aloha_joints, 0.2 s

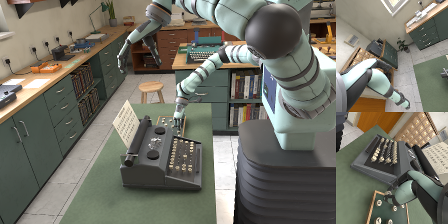R joints 49 71 -69 104 105 -40 -24, 429 -233 71, 1 -1 -100, 41 91 0, 4, tips 12 26 104, 13 49 105, 6 37 56. L joints 138 72 -99 97 134 -115 115, 469 239 545, 0 0 -100, -87 -50 0, 81, tips 13 10 103, 18 -89 104, 3 -90 105. Torso joints 321. Base. Camera 306 888 746, 14 -88 -46, -99 -12 -7
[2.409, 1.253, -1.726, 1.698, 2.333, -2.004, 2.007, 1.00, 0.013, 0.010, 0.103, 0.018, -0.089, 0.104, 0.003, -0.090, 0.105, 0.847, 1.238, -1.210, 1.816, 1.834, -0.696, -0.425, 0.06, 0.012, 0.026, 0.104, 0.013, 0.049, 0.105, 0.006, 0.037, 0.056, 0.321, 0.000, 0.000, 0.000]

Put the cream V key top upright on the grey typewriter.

[2.409, 1.253, -1.726, 1.697, 2.333, -2.004, 2.006, 1.00, 0.013, 0.010, 0.103, 0.018, -0.089, 0.104, 0.003, -0.090, 0.105, 0.859, 1.205, -1.162, 1.790, 2.132, -0.952, -0.788, 0.00, 0.014, 0.033, 0.103, 0.014, 0.043, 0.103, 0.006, 0.037, 0.057, 0.321, 0.000, 0.000, 0.000]
